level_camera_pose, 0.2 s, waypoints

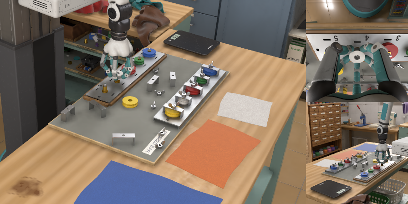R -71 934 1683, 0 100 0, 99 0 16, 36, tips 0 -26 147, 24 -8 146, 16 21 146, -16 21 146, -24 -8 146. Camera 997, 4 53 85, 100 -7 0
R482733671500600500599500516036t500500500i500500500m500500500r500500500l500500500

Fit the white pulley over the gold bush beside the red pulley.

R482735671500600500599500517022t500511495i487504494m490488493r511489492l514504493
